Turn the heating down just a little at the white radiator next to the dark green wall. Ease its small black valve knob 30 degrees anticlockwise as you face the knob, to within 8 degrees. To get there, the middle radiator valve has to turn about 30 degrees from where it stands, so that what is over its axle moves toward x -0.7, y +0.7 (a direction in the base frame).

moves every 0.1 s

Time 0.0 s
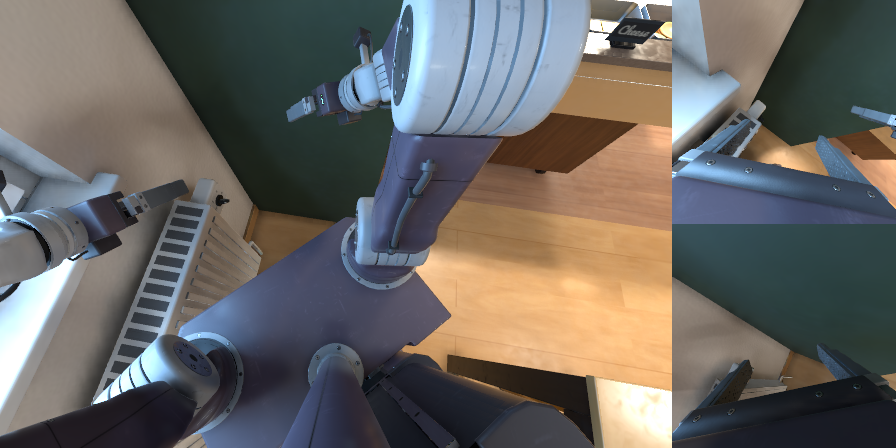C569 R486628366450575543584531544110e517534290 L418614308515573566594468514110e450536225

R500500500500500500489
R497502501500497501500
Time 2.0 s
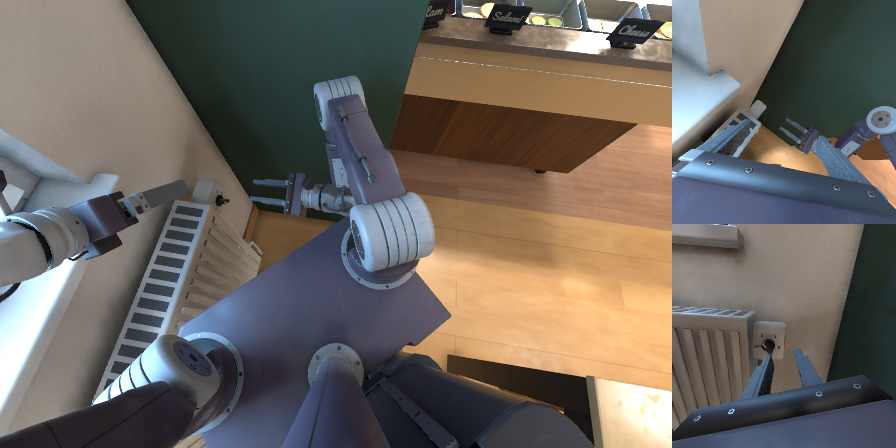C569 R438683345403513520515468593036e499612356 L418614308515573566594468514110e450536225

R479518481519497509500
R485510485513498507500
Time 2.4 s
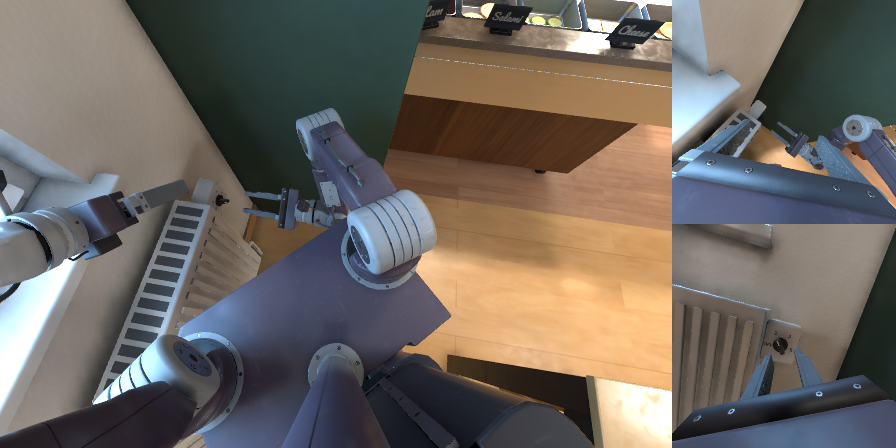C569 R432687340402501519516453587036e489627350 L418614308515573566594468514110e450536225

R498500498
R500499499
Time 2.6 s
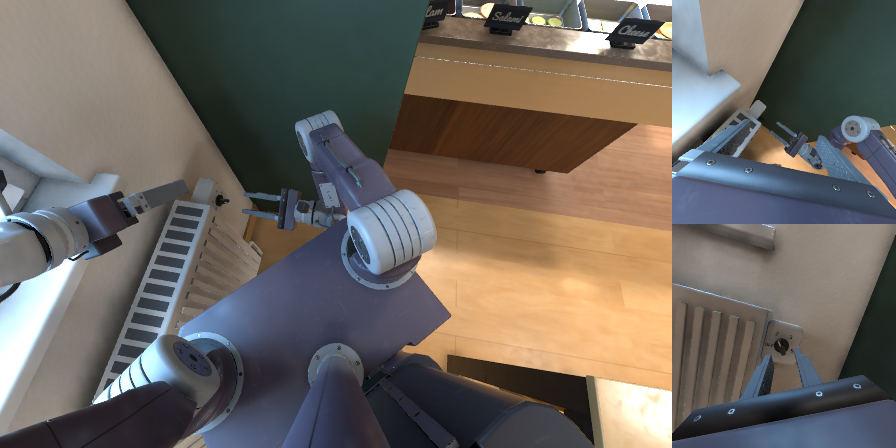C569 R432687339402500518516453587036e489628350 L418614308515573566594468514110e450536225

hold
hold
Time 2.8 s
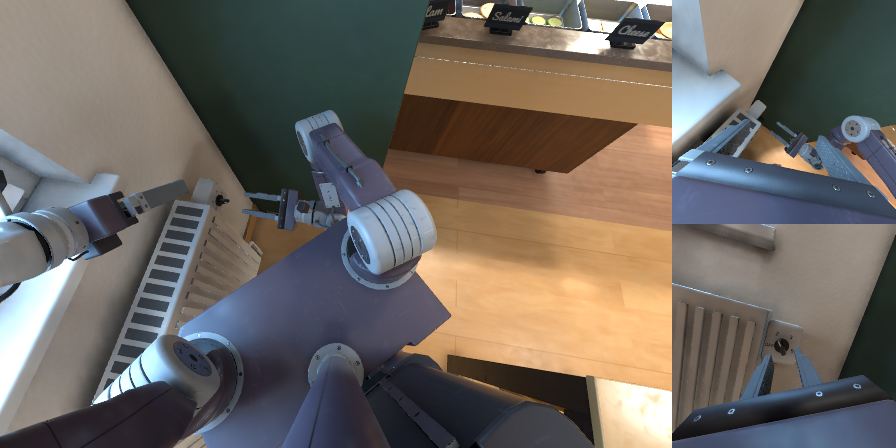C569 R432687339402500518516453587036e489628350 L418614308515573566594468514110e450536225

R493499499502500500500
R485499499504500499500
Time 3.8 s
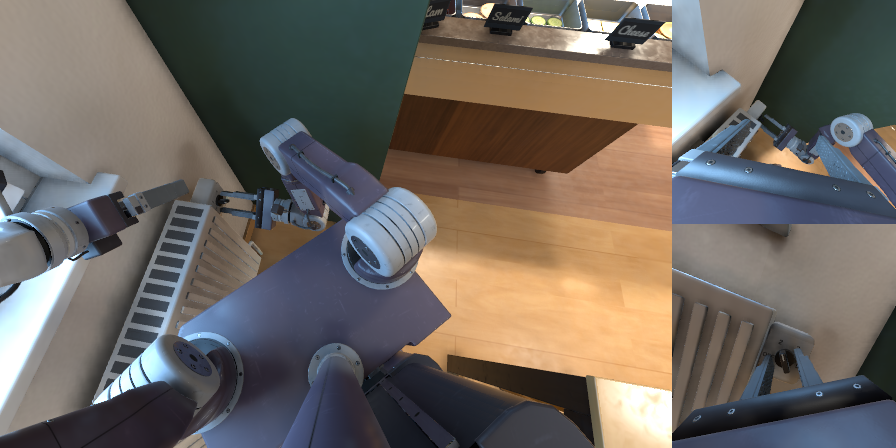C569 R416686340402500518515443581036e473625341 L418614308515573566594468514110e450536225

hold
R500500500500500500464
hold
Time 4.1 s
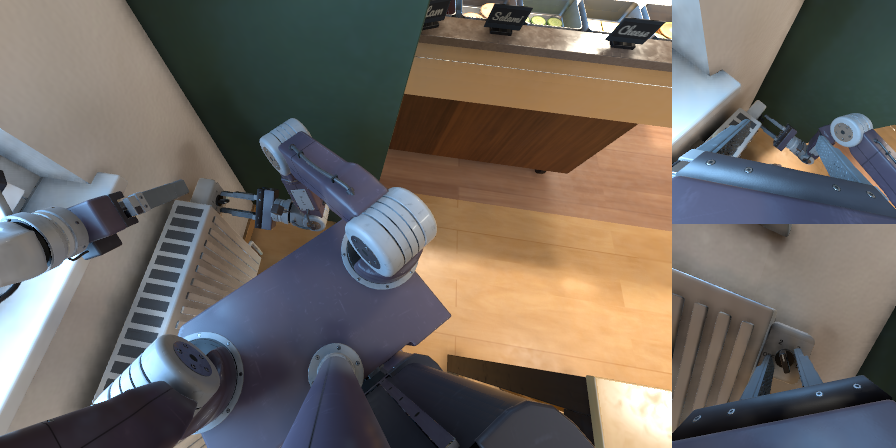C569 R416686340402500518515443581036e473625341 L418614308515573566594468514110e450536225

hold
hold
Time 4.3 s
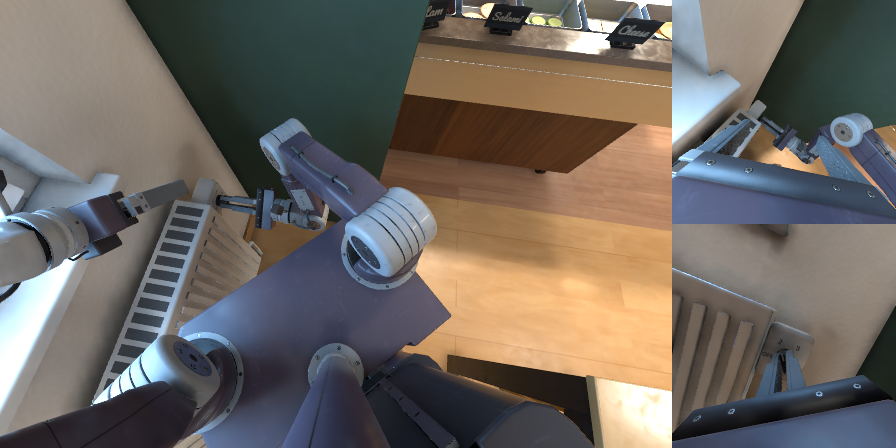C569 R416686341402500518515443581010e473625341 L418614308515573566594468514110e450536225

R500499499501500500500
R500499499503500499500
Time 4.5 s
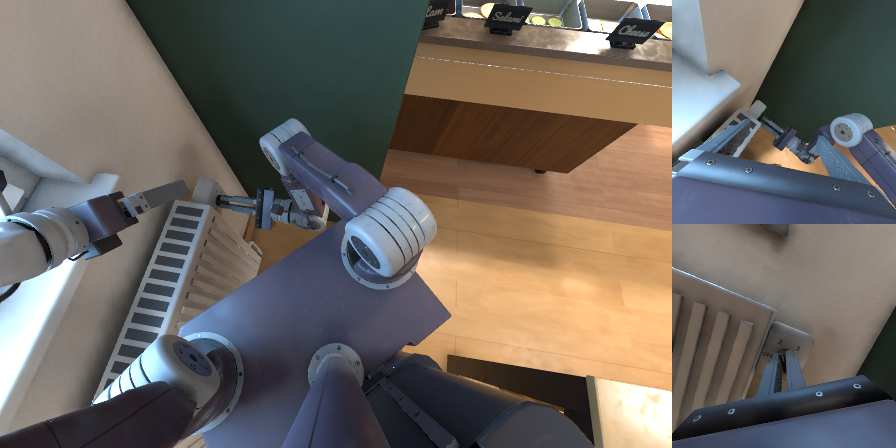C569 R416686340402500518515442580010e473625340 L418614308515573566594468514110e450536225

R500499499507500499500
R500499499511500498500
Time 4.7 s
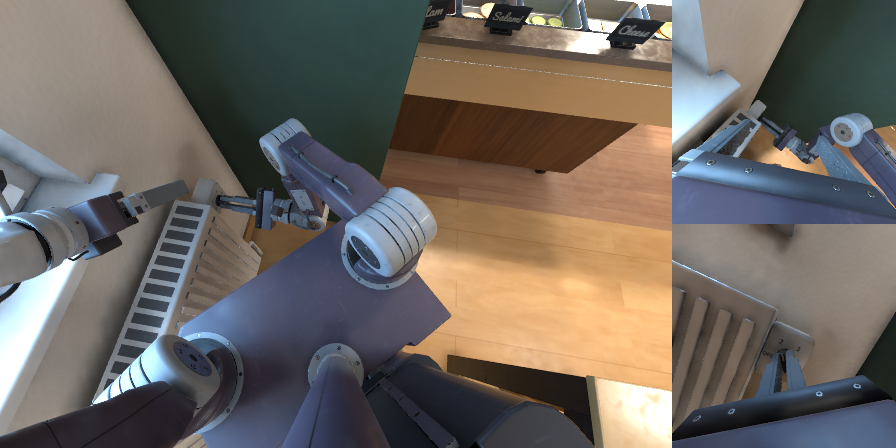C569 R416686340402500518514439578010e473625340 L418614308515573566594468514110e450536225

R500499499514500498500
R500499499516500497500
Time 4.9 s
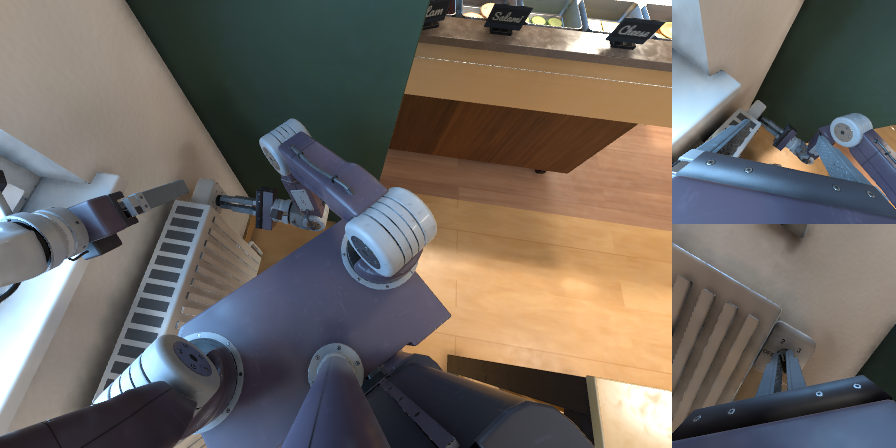C569 R416687340402500518513430570010e473625340 L418614308515573566594468514110e450536225

R500499500516500497500
R500499500516500497500
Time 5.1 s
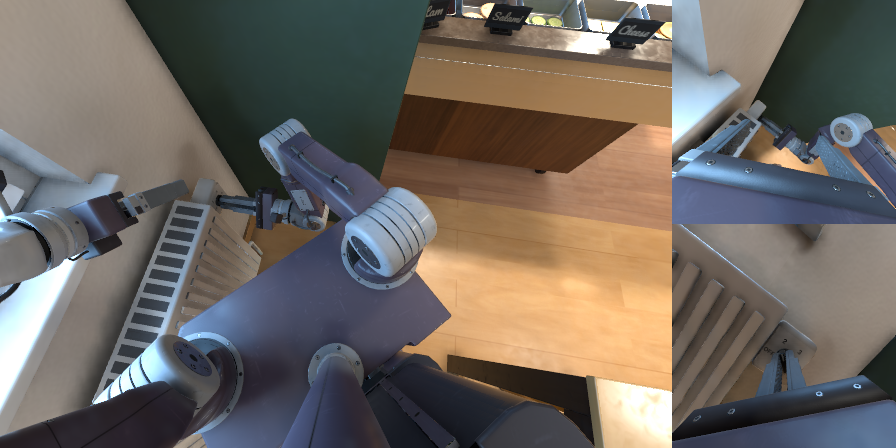C569 R416687340402500518511422561010e473625340 L418614308515573566594468514110e450536225

R500499500516500498500
R500499500514500498500
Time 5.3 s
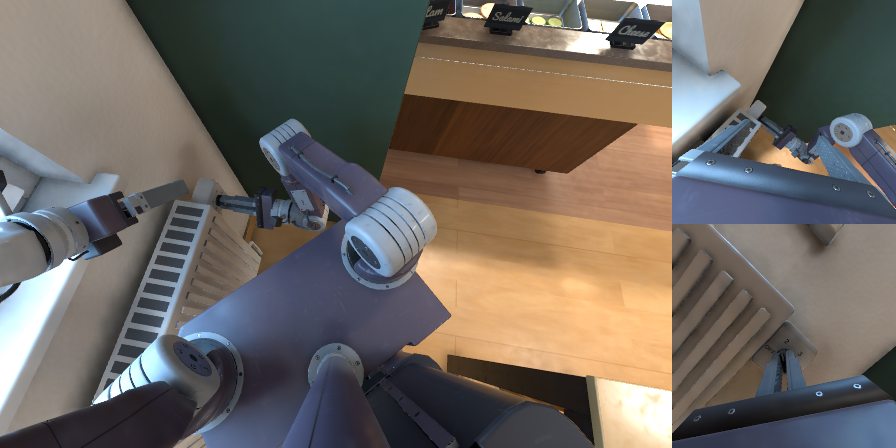C569 R416687340402500518510415552010e473625340 L418614308515573566594468514110e450536225

R500499500512500498500
R500499500509500499500
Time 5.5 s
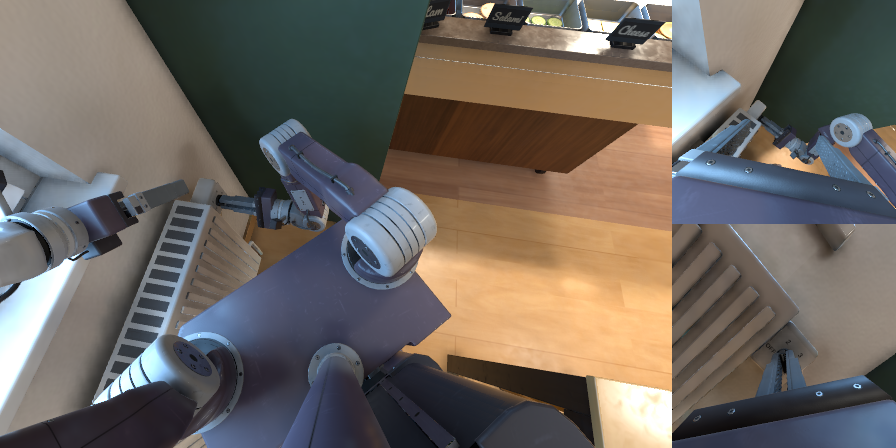C569 R416687340402500518508411545010e473625340 L418614308515573566594468514110e450536225

R500498500505500499500
R501498500502500500500
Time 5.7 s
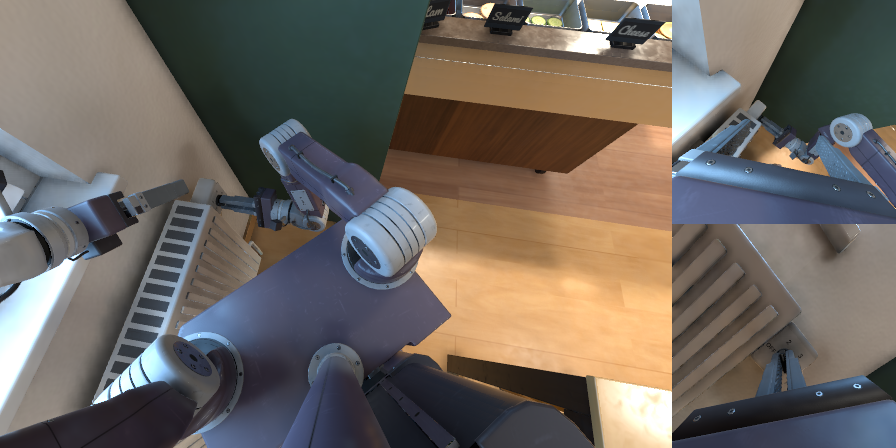C569 R416687340402500518508410543010e473625340 L418614308515573566594468514110e451536225

hold
hold
hold
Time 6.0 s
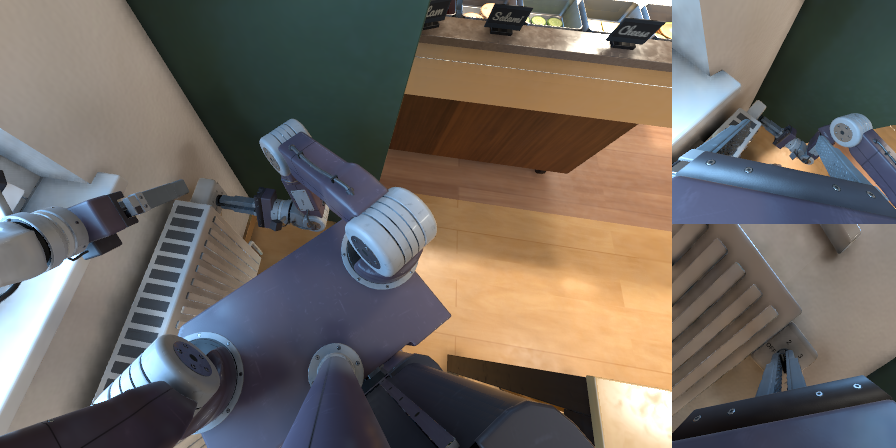C569 R416687340402500518508410542010e473625340 L418614308515573566594468514110e451536225

R500498500500500500526
hold
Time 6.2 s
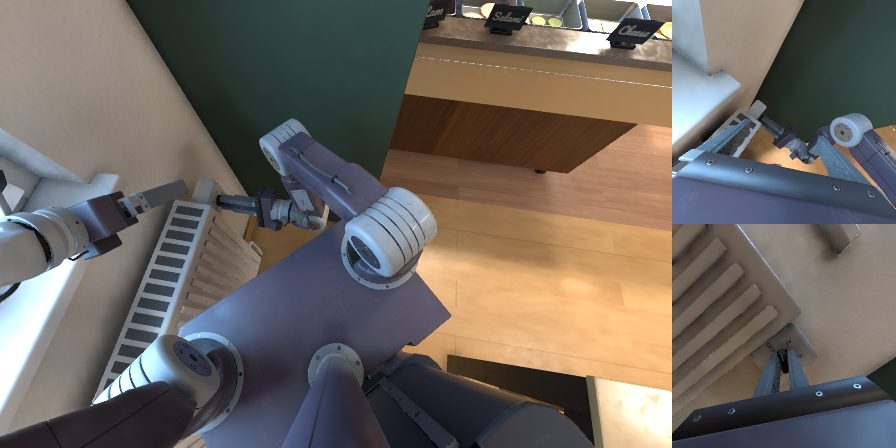C569 R416686340402500518508410542031e473625340 L418614308515573566594468514110e450536225

hold
hold
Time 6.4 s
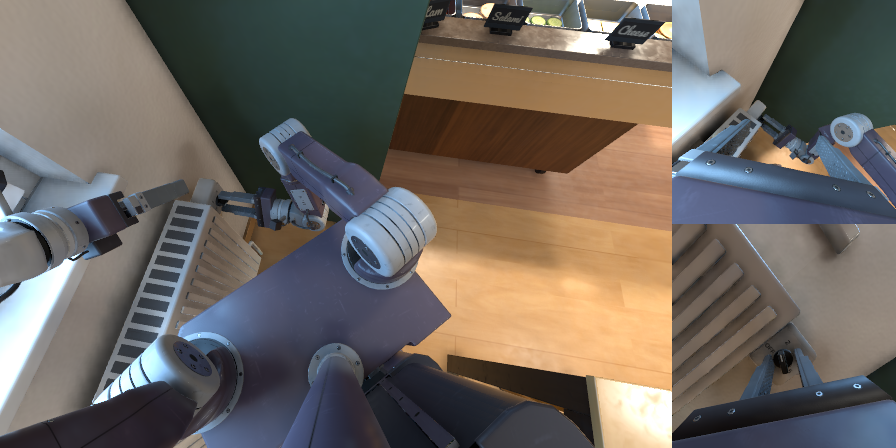C569 R416686341402500518508410542036e473625341 L418614308515573566594468514110e450536225

R505500499
R512500498
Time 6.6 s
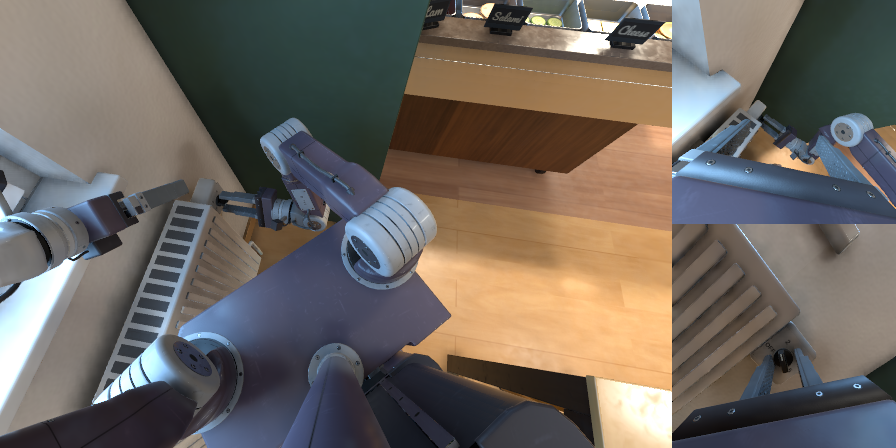C569 R417686340402500518508410542036e473625341 L418614308515573566594468514110e451536225

R523500496
R533500494
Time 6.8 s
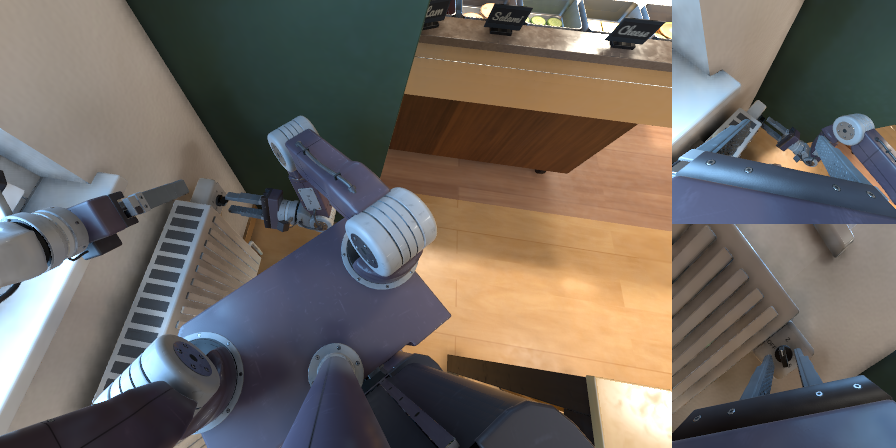C569 R423686339402501518507410542036e476626343 L418614308515573566594468514110e450536225

R541500493500500500511
R545500492
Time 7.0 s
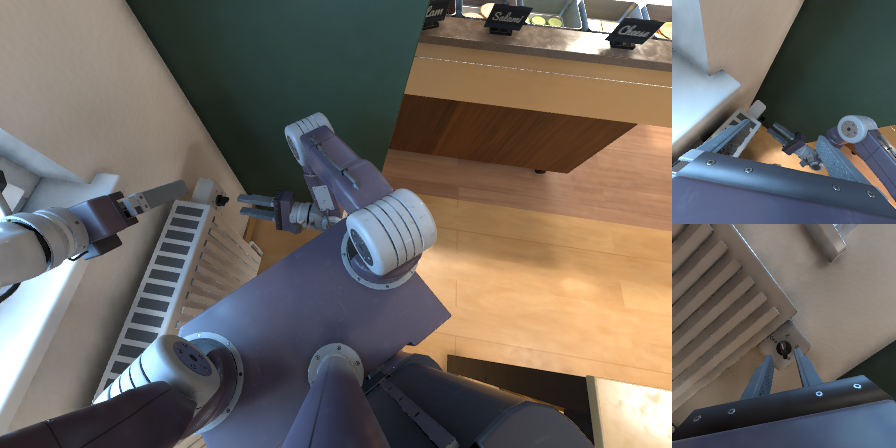C569 R432687338402501519507410542046e484628347 L418614308515573566594468514110e450536225

R543499492500500501523
R539499493
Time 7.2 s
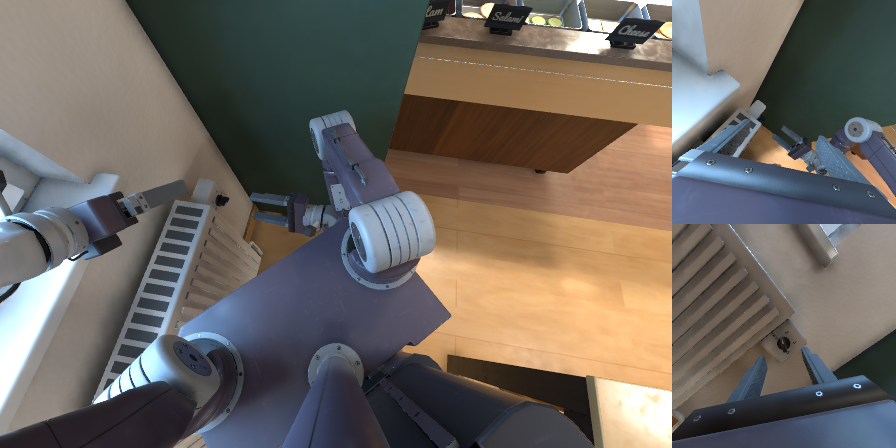C569 R438686336402501519508410542059e496630352 L418614308515573566594468514110e450536225

R531499494501499501511
R521500496
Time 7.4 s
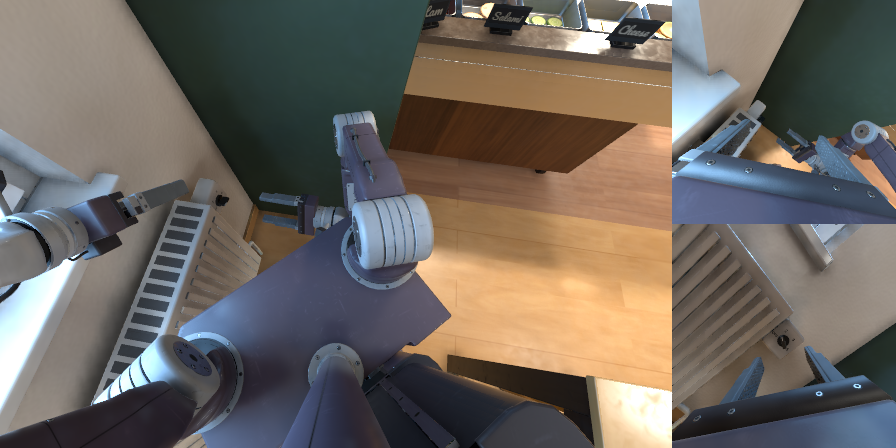C569 R446686335402500519509410542070e507632354 L418614308515573567594468514110e450536225

R511500497500499500500
hold
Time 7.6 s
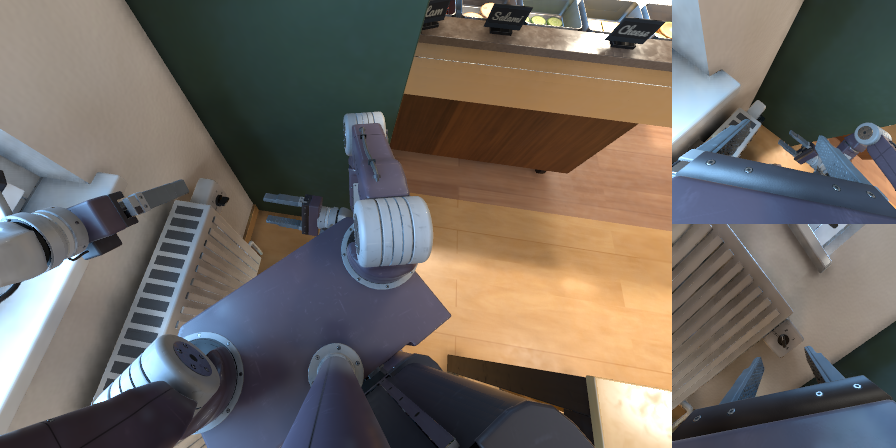C569 R448686334402500519508410542070e513632354 L418614308515573566594468514110e450536225

hold
hold
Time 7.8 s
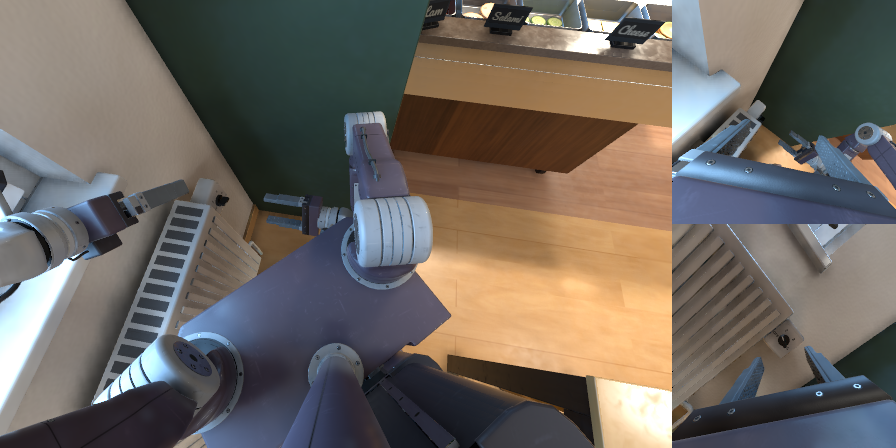C569 R448686334402500519508410542070e513632354 L418614308515573566594468514110e450536225

hold
hold
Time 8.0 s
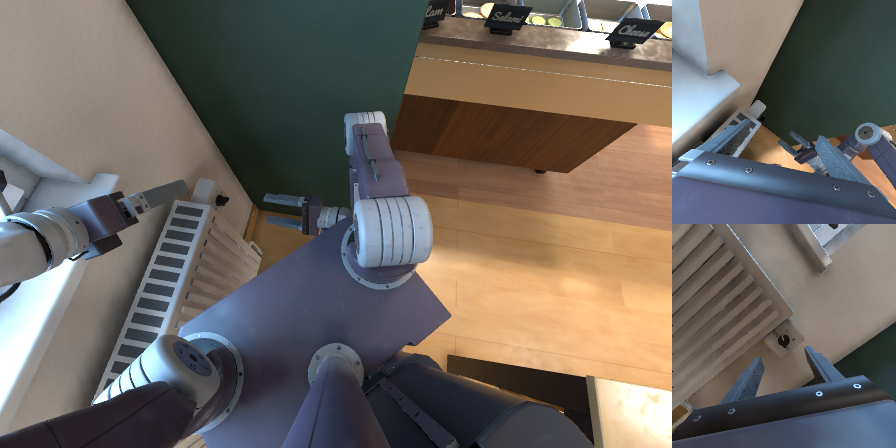C569 R448686334402500519508410542070e513632354 L418614308515573566594468514110e450536225

hold
hold
